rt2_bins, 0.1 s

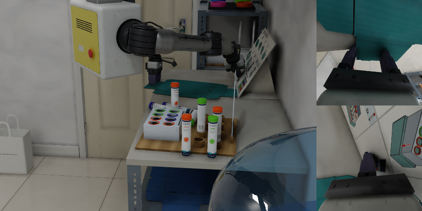R 762 42 917, 55 17 -82, 63 -73 27, 0. L 397 279 877, -8 -7 -99, -76 -64 11, 63. Base. Camera -741 -1607 1528, 49 80 -34, 85 -53 0

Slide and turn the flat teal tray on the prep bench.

0 128 128 128 128 128 128 246 127 127 128 128 129 128 93 128 128 128
